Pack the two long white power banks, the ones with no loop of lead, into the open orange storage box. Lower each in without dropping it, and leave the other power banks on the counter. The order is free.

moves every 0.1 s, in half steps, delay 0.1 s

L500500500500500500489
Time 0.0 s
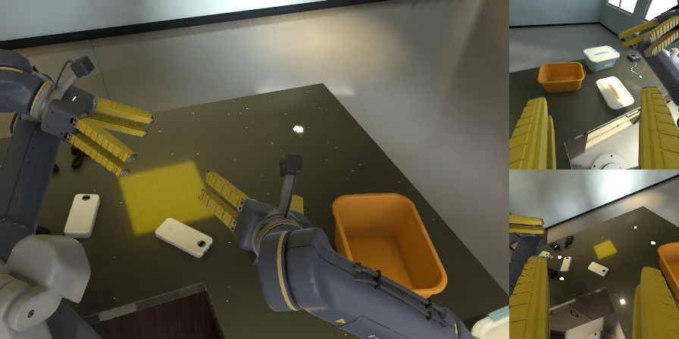C542 R508644398479542588593536506110e587674340 L461645426591540488496480402110e393681494

L497510510498496504500
L494524526495488510500
L490544547492480517500
L484562565488472523500
L477576576486466527500
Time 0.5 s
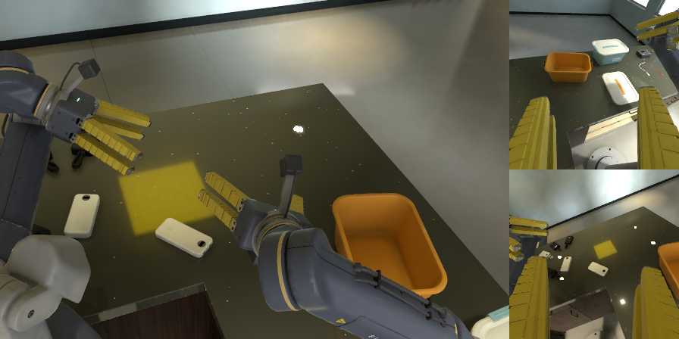C542 R508644398479542588593536506110e587674340 L459652433588548495508476403101e387683494

L471584582483464531500
L467586581483464529500
L465588579483464529500
L461590577484464527500e425534481
L459590575484464525500
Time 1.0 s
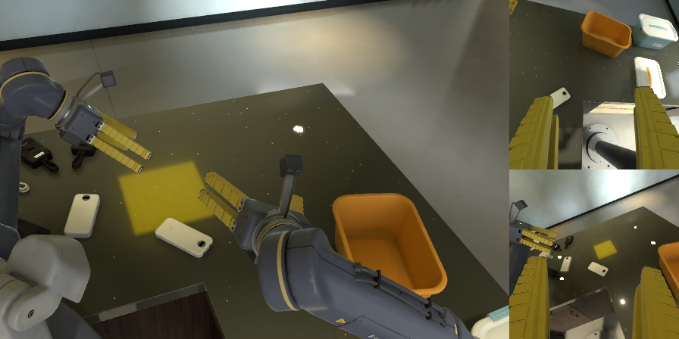C542 R508644398479542588593536506110e587674340 L451674455571569512545468417099e365692491

L456592572486466523500
L452592568486466521500
L450594564488466521500
L448594562490466521500
L445596557490468521500
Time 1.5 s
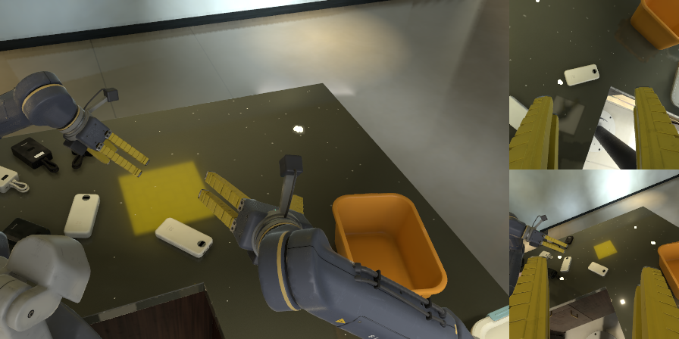C542 R508644398479542588593536506110e587674340 L439699473551584520574470439099e344701483

L441596555492468519500
L439594551496468520500
L438594549496468520500
L436594545498470518500
L432592542498470518500
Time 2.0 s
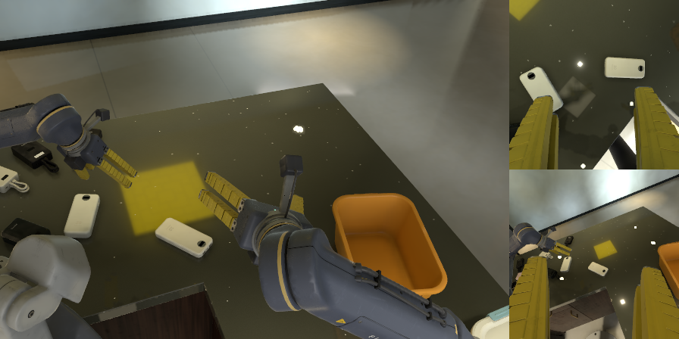C542 R508644398479542588593536506110e587674340 L423725487528592525592481466099e327702472

L430592540500470518500
L428592538503472516500
L431586534503474514500
L433578530503476512500
L446562523503482510500
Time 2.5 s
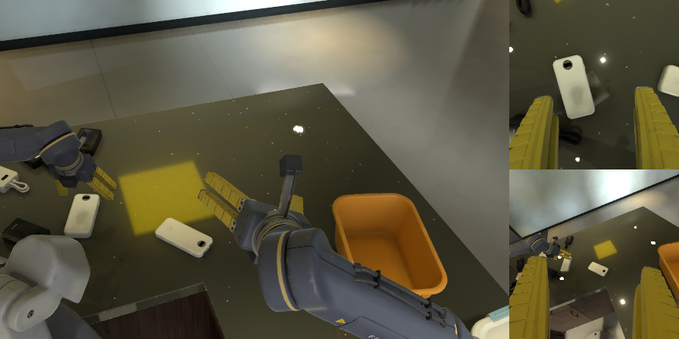C542 R508644398479542588593536506110e587674340 L404749497507595530599495491099e316698463

L461544515503486506500
L477526508502492504500
L492510503
hold
hold
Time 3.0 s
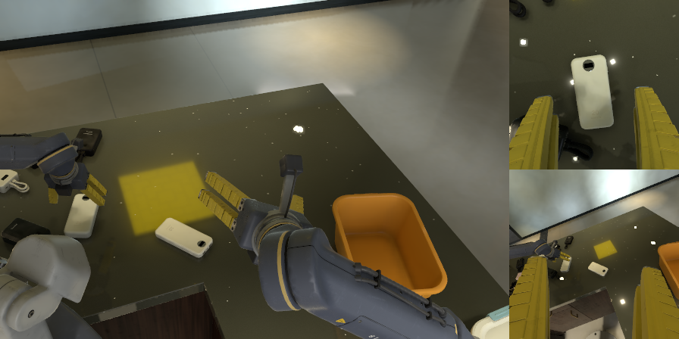C542 R508644398479542588593536506110e587674340 L397758500500595531600500499099e314695459

hold
hold
L497518506502498500500
L493536511502494500500
L491550513500494500500
L493554511500496500500
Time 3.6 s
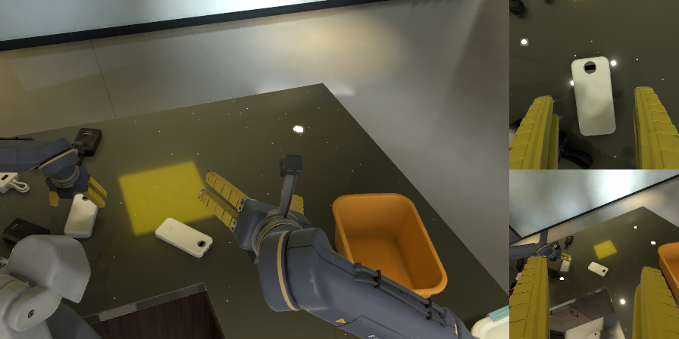C542 R508644398479542588593536506110e587674340 L396763502499595532600500502099e314696460

L495550506
L498542500
L498534500
L500528500
hold
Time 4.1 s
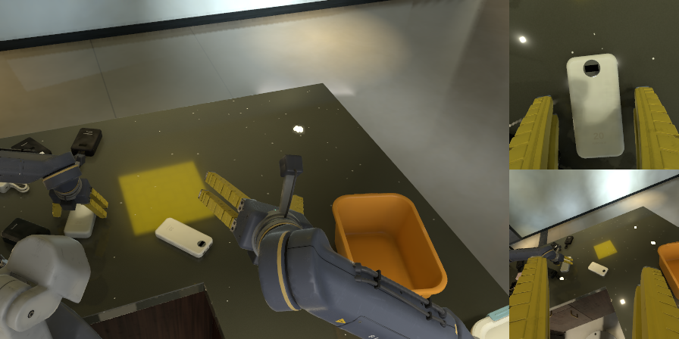C542 R508644398479542588593536506110e587674340 L395775503499595532600500503099e315698461

L500504500500500500460
L500500500500500500460
L500500500500500500460
hold
hold
L500500500500500500460
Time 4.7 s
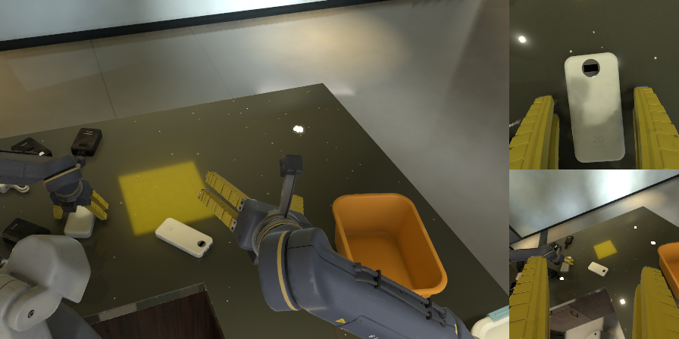C542 R508644398479542588593536506110e587674340 L395776503499595532600500503094e315699461

L500500500500500500467
hold
hold
hold
L500498500
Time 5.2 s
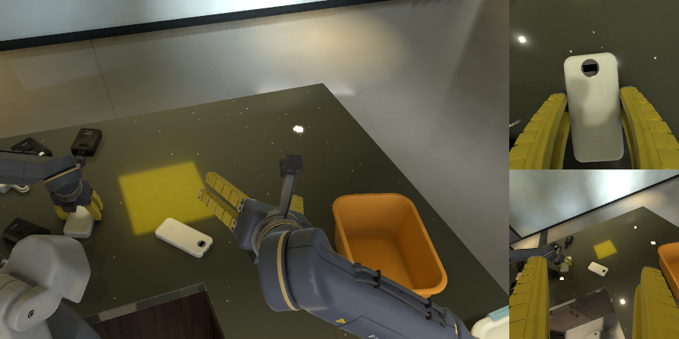C542 R508644398479542588593536506110e587674340 L395776503499595532600500503069e315699461

L500484500
L500464500
L500440500
L500426500
L500432500
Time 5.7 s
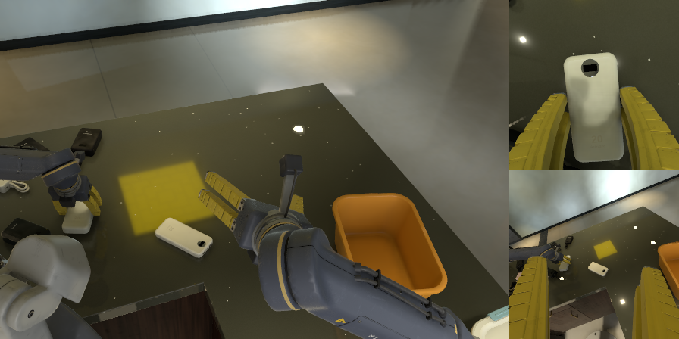C542 R508644398479542588593536506110e587674340 L395769503499595532600500503069e314697460

L500450500
L500474500
L500488500
hold
hold
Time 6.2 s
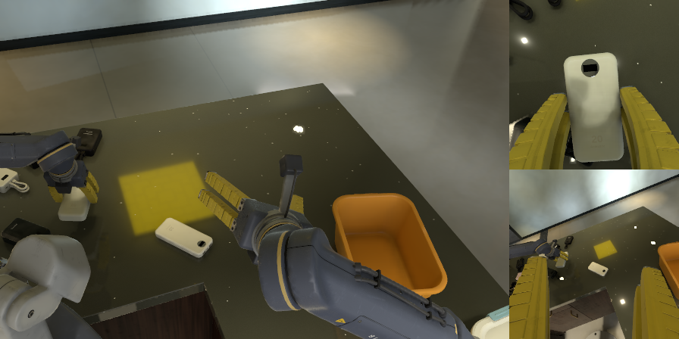C542 R508644398479542588593536506110e587674340 L395758503499595532600500503069e313695459

L522496498
L549494494500502498500
L577492493500506500500
L595490490500508500500
L611490490500510500500e600574575
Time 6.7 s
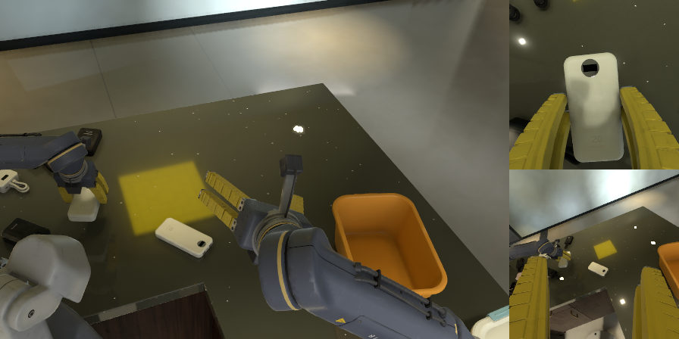C542 R508644398479542588593536506110e587674340 L404757502500595532600500501069e320703466

L619490488500510500500
L621488489500510500500
L622490487500510500500e621518563
L622492487500510500500e616484554
L622492487500510498500e612464548
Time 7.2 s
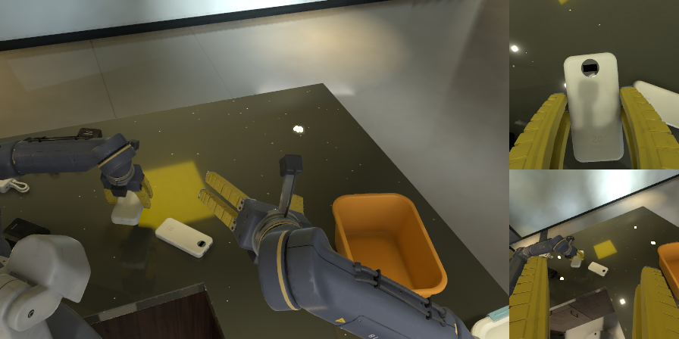C542 R508644398479542588593536506110e587674340 L435755499502595532600500492069e350717484

L622492487500510498500e611462540
L621492489500510498500e614468532
L621494489500510498500e614470524
L622498487498510498500e613476516
L622498487498510498500e614474510
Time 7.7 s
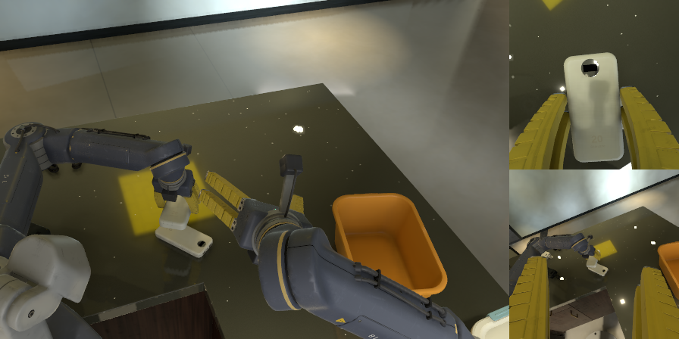C542 R508644398479542588593536506110e587674340 L468754495505595532599500483069e381708494

L622500487500512498500e612480502
L620500486500512498500e611490496
L620500486500510498500e609488489
L620502486500510498500e608484483
L618504486500510498500e604492479
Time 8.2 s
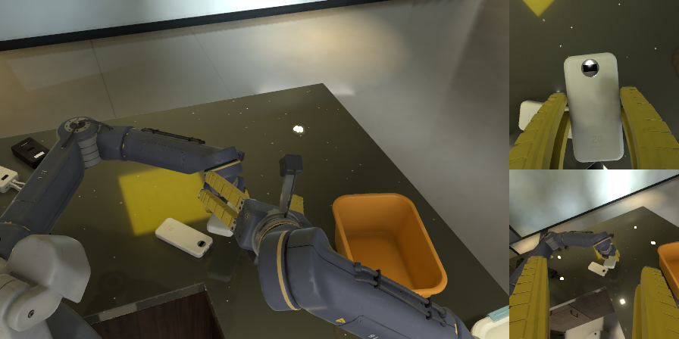C542 R508644398479542588593536506110e587674340 L501754492508595531597501474069e412703494

L597526488498508498500e584516477
L569552492500506498500
L534572497
L512574499e506534497
L500560500498500498500e496522500
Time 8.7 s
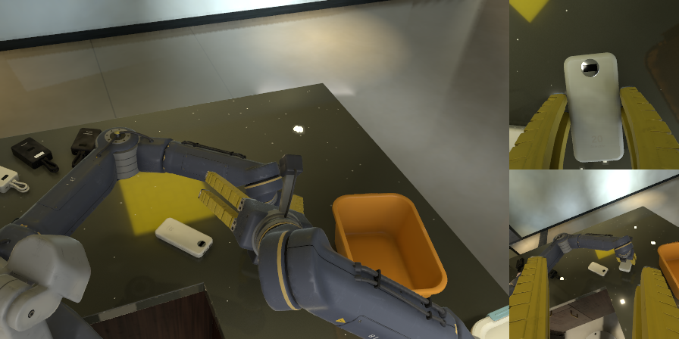C542 R508644398479542588593536506110e587674340 L523764489510595531595501468069e433707488

L498542500e494520499
L498530500e496520500
L498524500e498516500
Le498508500
L500506498500500500520
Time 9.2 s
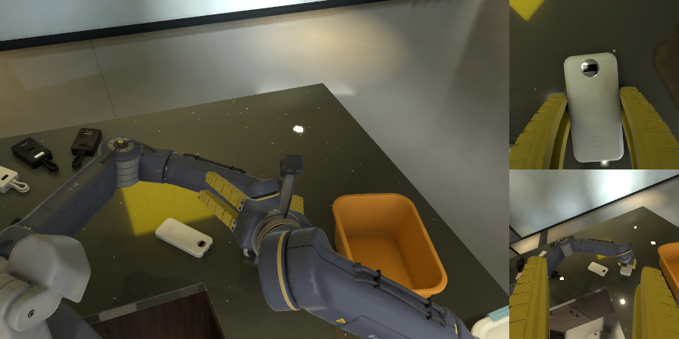C542 R508644398479542588593536506110e587674340 L523776489510595530595500468069e432712488

hold
hold
hold
L498500500
hold
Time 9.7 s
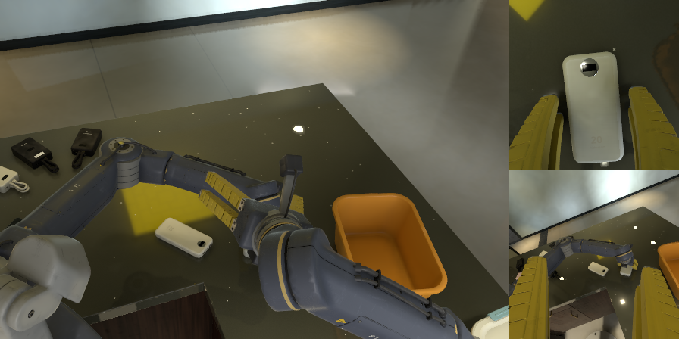C542 R508644398479542588593536506110e587674340 L523776489510595530595500468089e433713488

hold
hold
R500500500500500500489 L500480500
R500502502 L500458500
R503518512496502500500 L500438500
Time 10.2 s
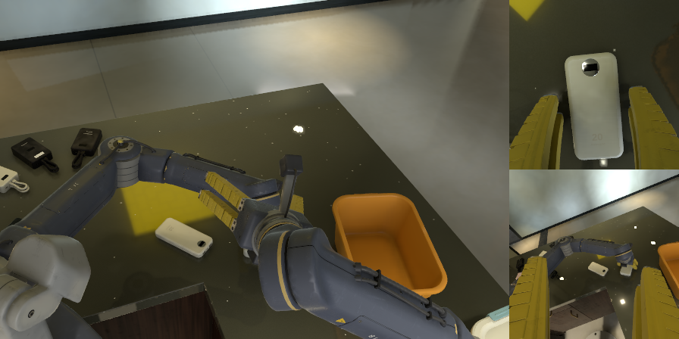C542 R508644398479542588593536506110e587674340 L523772489511595530595500468089e432710488

R506536529492502497500 L500426502
R508558547488504495500 L498410504
R509574559484504495500 L493400507
R510586569482506494500 L476400520
R512592573482506494500 L459408537
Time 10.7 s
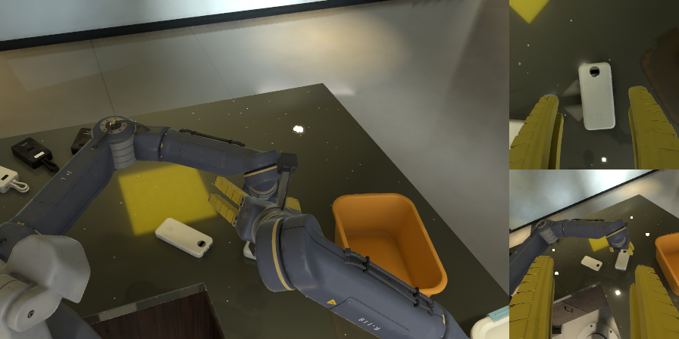C542 R510658409483551584594533499099e587679343 L522751490511595530595500468089e431698489

R510594575480506494500 L441418551
R512594573480506494500e489536537 L431428560
R512596575481506492500e487536539 L424434566
R512594575481508492500e485532539 L424436566
R513594575481508492500 L426434566
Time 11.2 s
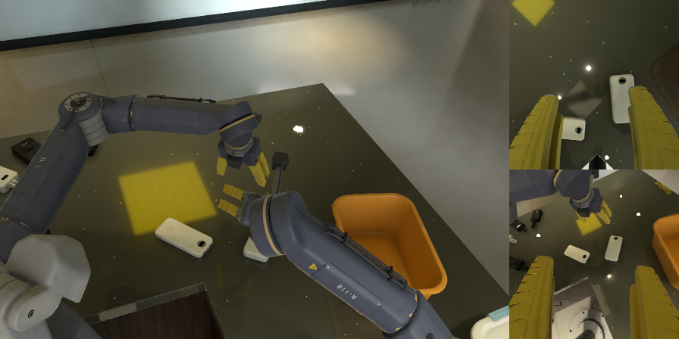C542 R513684429490566574596526489099e585689352 L505730505511595530595499468089e415684492

R513594575480506494500 L426434566
R512594575480506494500 L426434564
R512594575483508492500 L426434564
R512594575483506492500 L426434564
R512594575483506492500 L428436564
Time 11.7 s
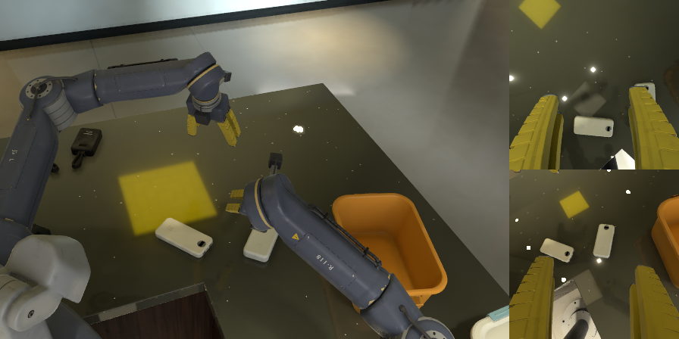C542 R516709449498579561596518479099e580696363 L485712523511595530595499468089e396675492

R513592575482506494500 L433442558
R512594575482506494500 L439448551
R512592573484506495500e459534551 L457460538
R512588571487506493500e458520549 L472474526
R512586569486506495500e458508547 L485486513
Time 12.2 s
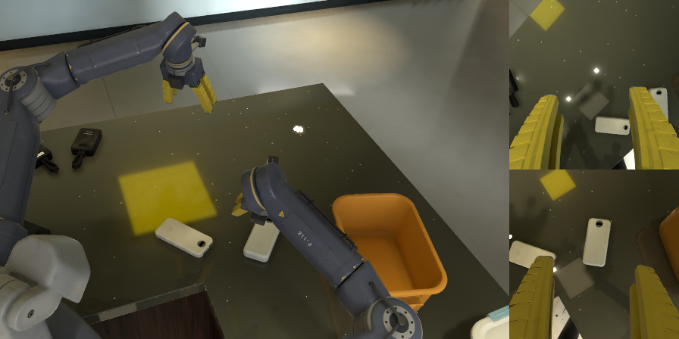C542 R519734469505588547596509472099e570704376 L469699536511595530595499468089e386668490

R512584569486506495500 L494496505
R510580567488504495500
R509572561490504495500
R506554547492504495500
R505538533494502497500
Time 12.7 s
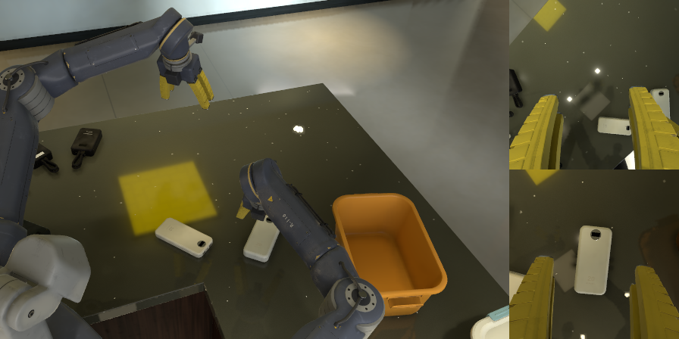C542 R522756486511593535595501468099e558709389 L468698537510595530595500468089e385667490

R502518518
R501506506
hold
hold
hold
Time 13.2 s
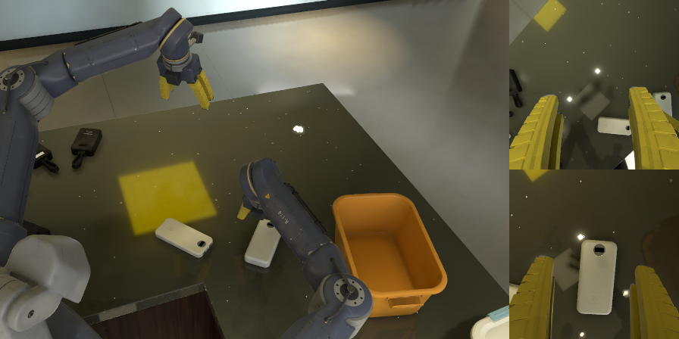C542 R523759489511594533594500467099e553711392 L468698537510595530595500468089e385667490

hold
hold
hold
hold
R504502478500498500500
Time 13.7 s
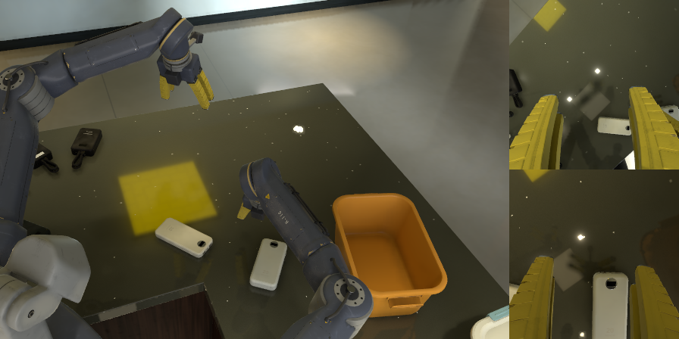C542 R523759489511594533594500467099e553711392 L468698537510595530595500468089e385667490

R508504455500496500500
R511508439500494500500
R512510433498492500500
R512512431498492500500
R512514433498492500500
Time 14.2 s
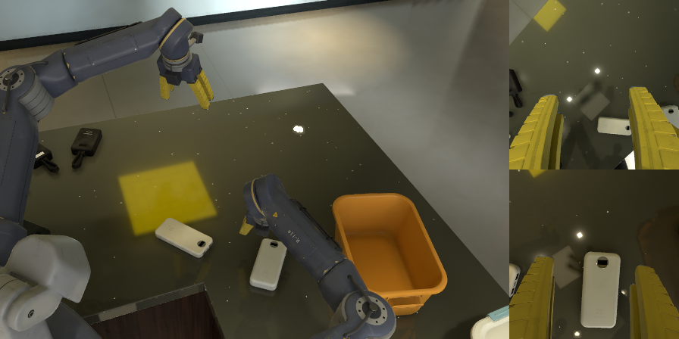C542 R525761476510593534596500472099e563712384 L468698538511595530595500468089e385667490

R509528449
R505540468498496502500
R501548486
R503548494e499540492
R500542500
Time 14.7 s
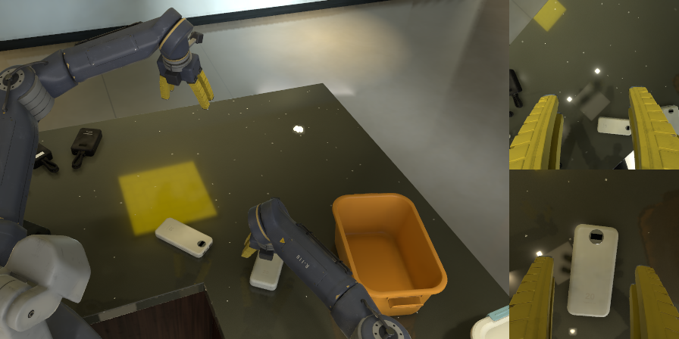C542 R527771466509594534597500476099e569720374 L468698537510595530595500468089e385667490

R500534500
R500518500
R500506500500500500460
R500500500500500500460
R500500500500500500460
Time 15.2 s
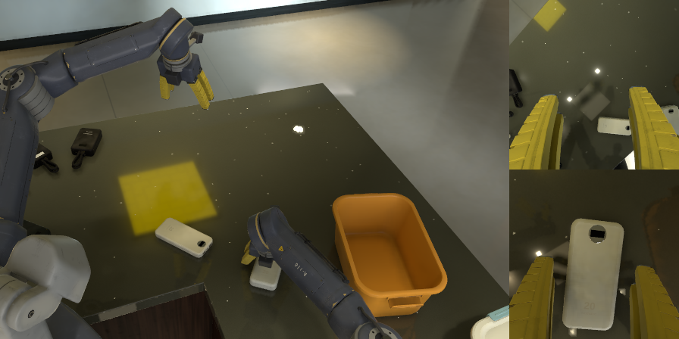C542 R527776466508594534597500476099e569723374 L468698537510595530595500468089e385667490

R500500500500500500460
R500500500500500500462
hold
hold
hold
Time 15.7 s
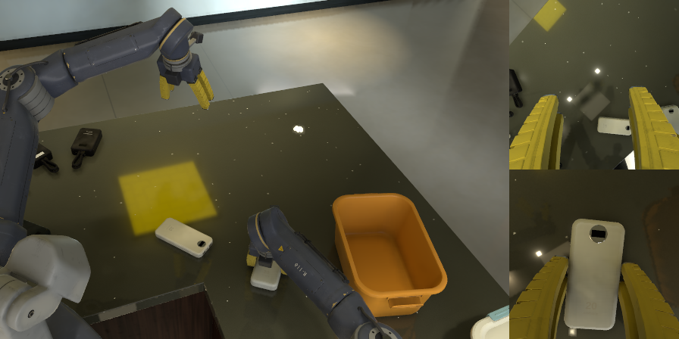C542 R527776466508594534597500476069e569723374 L468698537510595530595500468089e385667490

R500496500
R500482500
R500462500
R500440500
R500426500
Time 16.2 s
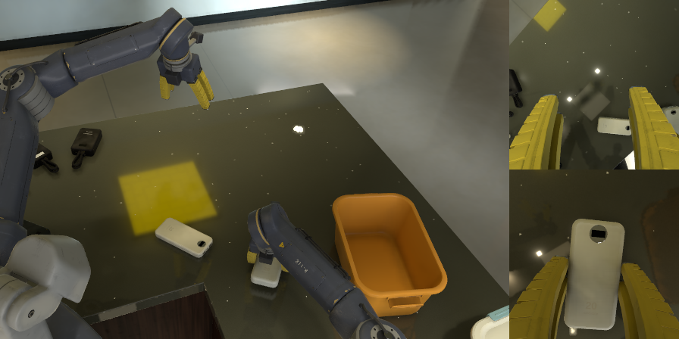C542 R527771466508594533597500476068e569721374 L468698537510595530595500468089e385667490

R500432500
R500448500
R500472500
hold
hold
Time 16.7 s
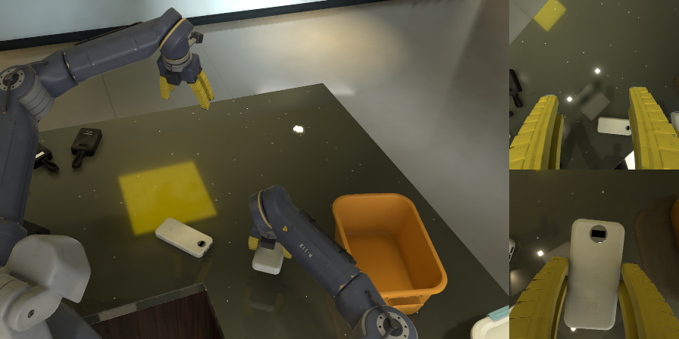C542 R527758466508594533597500476068e570711375 L468698537510595530595500468089e385667490

hold
R502474500
R508448499
R522422498500498500500
R536410497500494500500
R562408499500490500500
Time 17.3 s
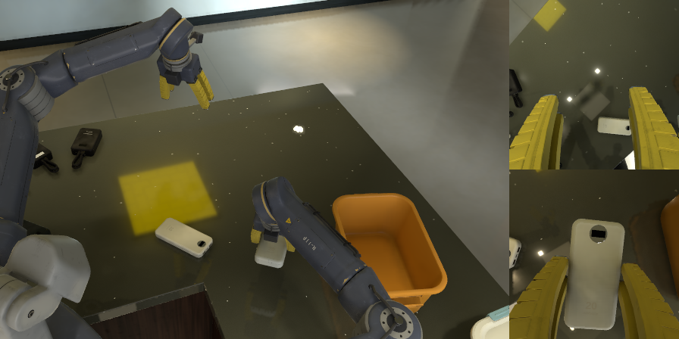C542 R529749466508594534597500476068e571705375 L468698537510595530595500468089e385667490

R586420500500488500500
R607444497500486500500
R617468496502484500500e530492456
R621488496502484500500
R625498497500484498500
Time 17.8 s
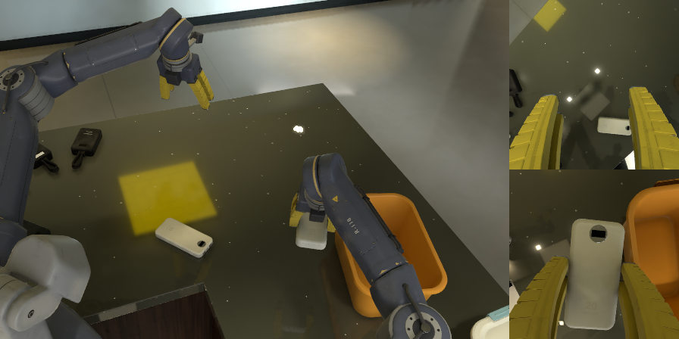C542 R552732465504594534599500488068e578694365 L468698537511595530595500468089e385667490

R623500497500484498500
R621500494500484498500
R613500496500484498500
R601500497500486498500
R576498499502490498500
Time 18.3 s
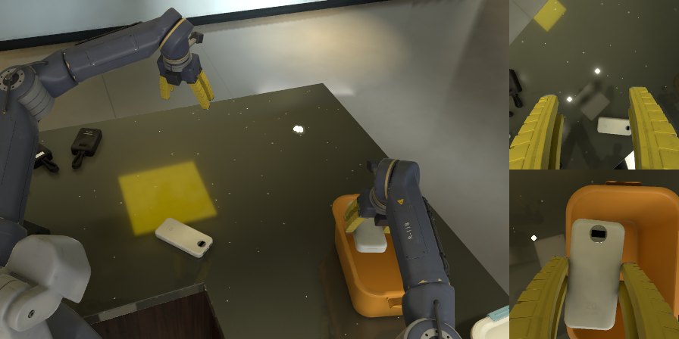C542 R585732464498594534600500504068e582693359 L468698537510595530595500468089e385667490

R552498499502494498500
R524496498500496498500
R506496501
hold
hold
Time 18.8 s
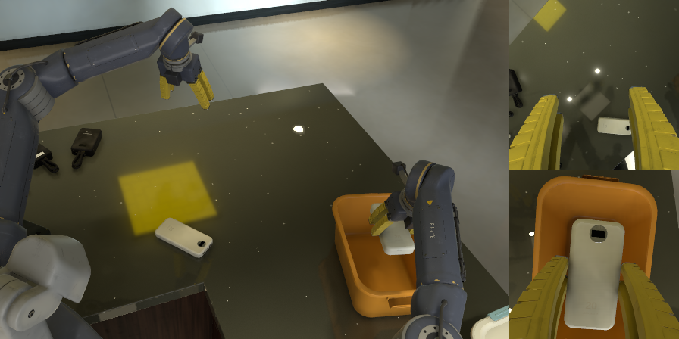C542 R597732463497594535599500510068e581692360 L468698537510595530595500468089e385667490

R500518500
R500540498
R502560498500500502500
R502568498
R502574500
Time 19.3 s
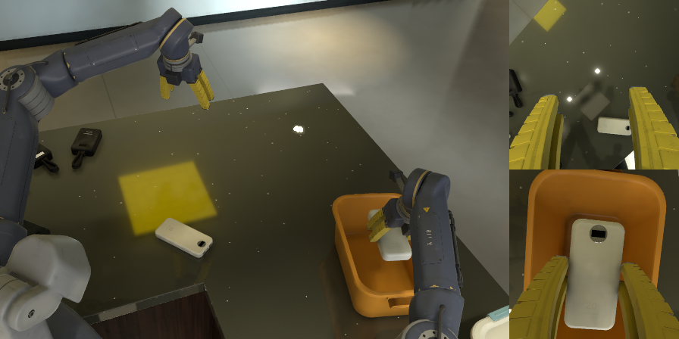C542 R597740463496594534599500510068e581697360 L468698537510595530595500468089e385667490

R502576500
R500580498
R500578498e496556498
R500572498e494550499
R500562500
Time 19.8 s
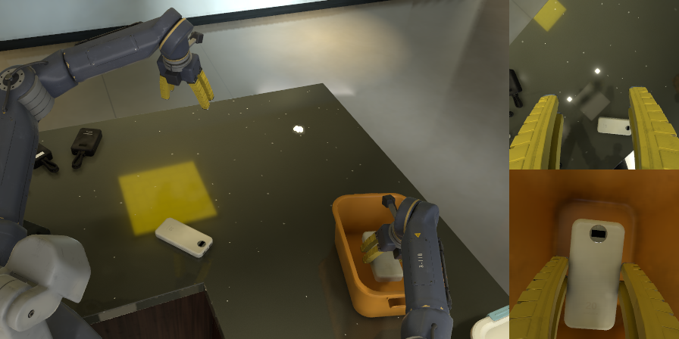C542 R598762463496594534599500510068e581711359 L468698537510595530595500468089e385667490

R500544500
R500530500
R500522500
R498520500
R498512498
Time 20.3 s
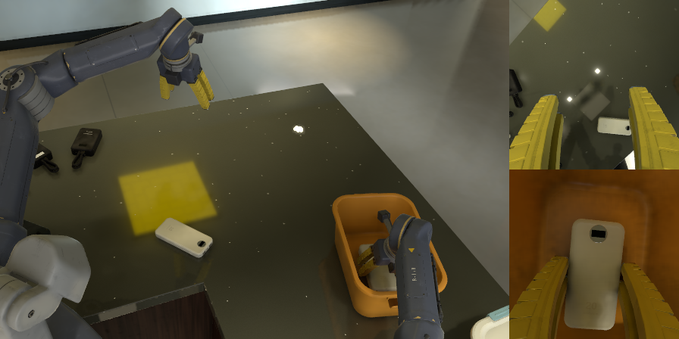C542 R598774463496594534599500510068e580718359 L468698537510595530595500468089e385667490

R500504498500500500520
hold
R500504500
hold
R500504500
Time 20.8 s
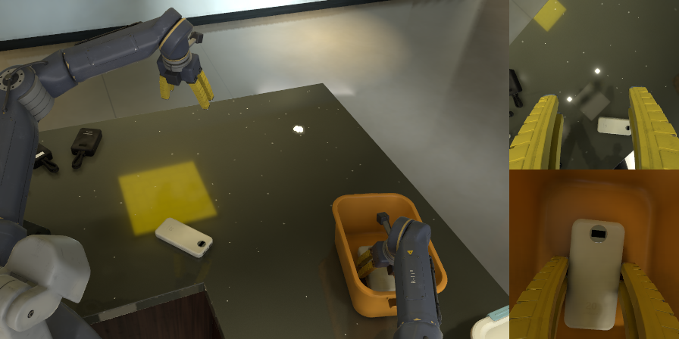C542 R598775463496594535599500510070e580719359 L468698537510595530595500468089e385667490

hold
hold
hold
R500480500
R500456500
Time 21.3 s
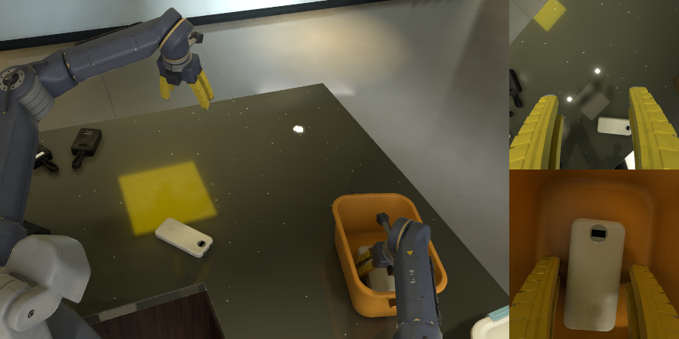C542 R598776463496594534599500510089e580719359 L468698537510595530595500468089e385667490

R500436500
R500426500
R502410500
R500396500498500500510
R498390500
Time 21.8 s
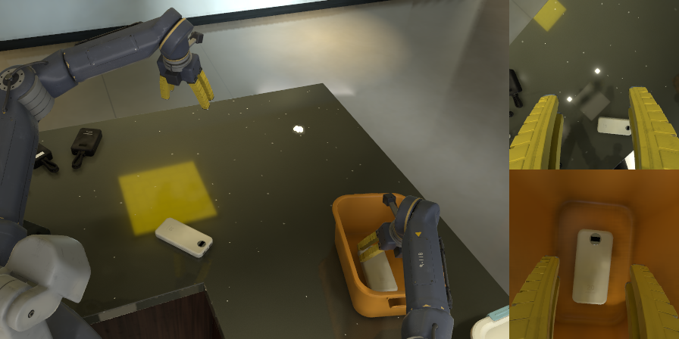C542 R598755463496594535599500510089e582708359 L468698537510595530595500468089e385667490

R492390501500498500500
R465404505500492500500
R433426510500486500500
R402460518498480500500
R388486518498476502500e486500521
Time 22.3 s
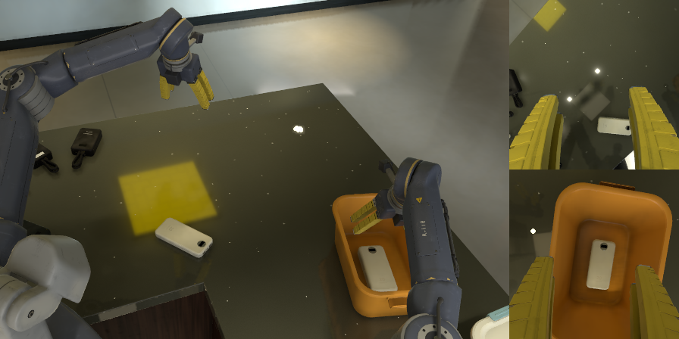C542 R588731465495594534599499517099e581692360 L468698537510595530595500468089e385667490

R382502520498474502500
R382504518500476500500
R380502518500476500500
R380502518500474502500
R382506520498474502500
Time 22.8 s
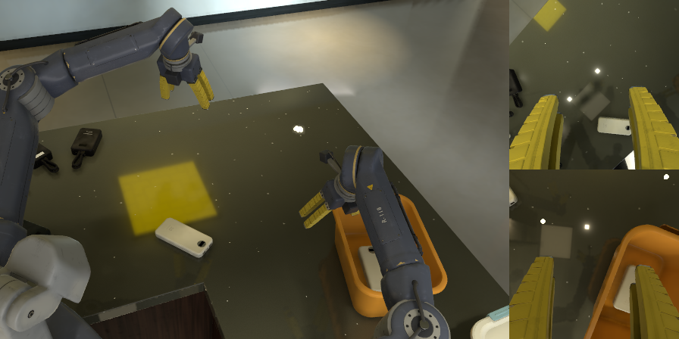C542 R556731470487594531592499539099e577692367 L468698537510595530595500468089e385667490

R382510520498474500500
R382512520500474500500
R382516518500474502500e460518547
R384520518500474502500e455520550
R384524518500474500500e451518550
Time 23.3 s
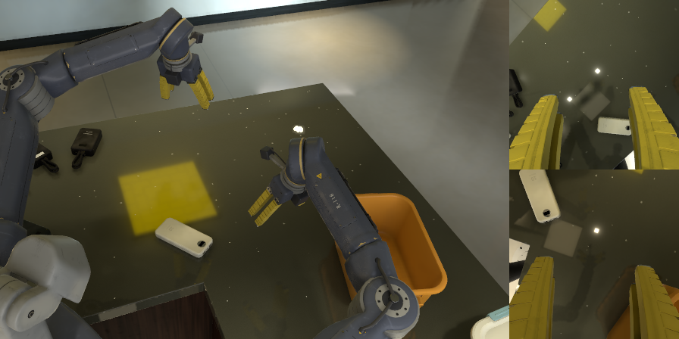C542 R524734476480594526580500560099e567694379 L468698537510595530595500468089e385667490

R384528518500474500500
R384530518500474500500
R386532518500474500500
R388534518500474500500
R390540517500476500500
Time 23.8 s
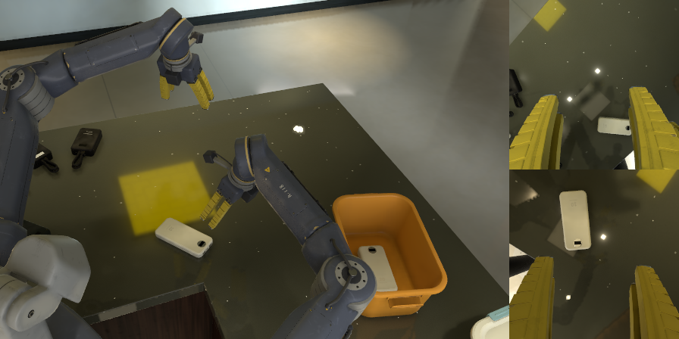C542 R493742481475595520563500578099e553698393 L468698537510595530595500468089e385667490

R396548515500478500500
R415556513500484502500
R437562511500490502500e456548522
R461556507
R476542504502498500500
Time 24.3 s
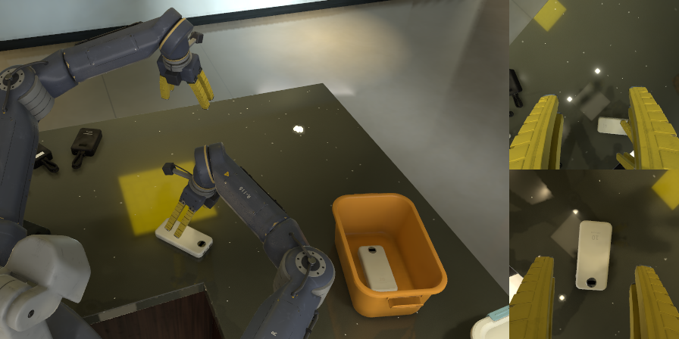C542 R471756484472595515550501587099e536706404 L468698537510595530595500468089e385667490

R492522501
hold
hold
hold
R499516508
R499532514500498500500
